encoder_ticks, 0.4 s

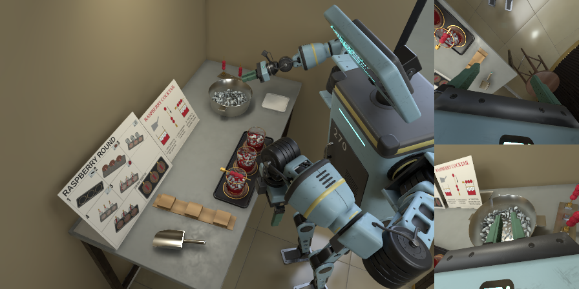R joints 104 131 -118 115 -76 1 -25, 276 -649 1009, 89 -19 -41, -22 -97 -4, 20. L joints 124 39 -92 102 109 -97 63, 438 177 1188, 0 0 -100, 1 100 0, 110. Torso joints 499. Base. Camera 688 632 1970, -14 -66 -74, -98 20 1
3233,3536,703,3360,1182,2059,1763,20,3460,2489,996,3204,3289,940,2769,110,499,0,0,2048

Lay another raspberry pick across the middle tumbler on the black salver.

3118,3480,661,3325,1350,1758,1700,20,3460,2489,996,3204,3289,940,2769,110,499,0,0,2048
